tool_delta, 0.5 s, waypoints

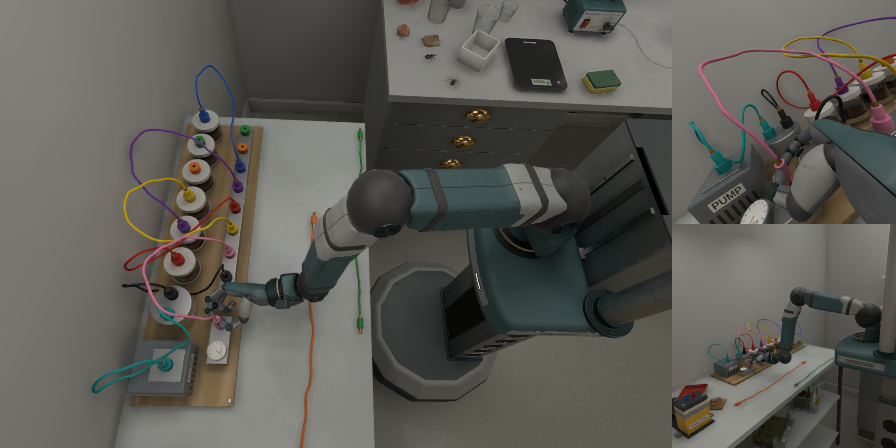R -217 921 198, -62 32 -71, -76 -4 65, 3, tips 19 33 106, 19 56 109, 7 45 63. Base. Camera 994, 5 90 44, 100 -6 0

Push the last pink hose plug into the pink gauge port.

R485495504500500500497t500508495i503483489m500500499 B500500500
